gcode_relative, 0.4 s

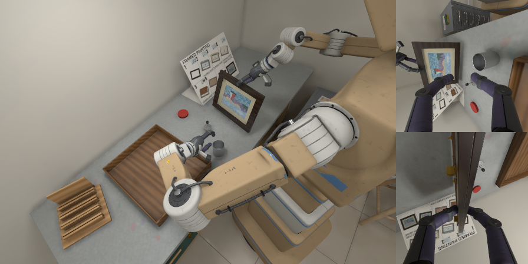R 507 20 243, 50 39 -77, -11 91 39, 9, tips 0 -14 145, 0 12 146. L 358 311 171, 24 -81 -53, -14 51 -85, 33, tips 0 25 146, 0 -24 146. Base. Camera -63 590 872, 55 -29 -78, -54 -84 -7

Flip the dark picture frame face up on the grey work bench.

T1 G91 G1 X0.5 Y1.8 Z0.3 A0.2 B0.5 C-0.8 S0.0
T2 G91 G1 X0.0 Y0.0 Z0.0 A0.0 B0.0 C0.0 S32.7
